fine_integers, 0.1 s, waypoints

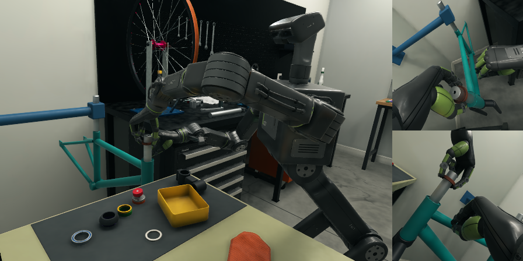R 526 -93 17, 62 36 -69, 61 33 72, 0, tips 14 41 124, 21 51 126, 4 50 125, -12 51 122, -28 53 109. L 526 -5 99, -8 -4 -100, -82 57 5, 34, tips 15 -21 124, 24 -70 125, 6 -71 125, -10 -40 65, -21 -39 59. Base. Camera 414 896 414, -6 -96 -28, -100 4 6
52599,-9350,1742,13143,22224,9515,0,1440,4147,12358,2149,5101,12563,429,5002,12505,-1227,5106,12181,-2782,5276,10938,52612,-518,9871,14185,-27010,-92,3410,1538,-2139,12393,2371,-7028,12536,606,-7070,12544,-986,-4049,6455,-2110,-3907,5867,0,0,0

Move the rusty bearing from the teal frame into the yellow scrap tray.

52590,-9340,1743,13224,22267,9424,0,1464,4379,12281,2041,4827,12446,435,4935,12472,-1227,5125,12180,-2758,5352,10938,52563,-511,9909,14206,-27083,-81,1732,1923,-5916,10917,2180,-5167,11973,503,-5294,11764,-986,-4049,6154,-2010,-3907,5567,18,8,1
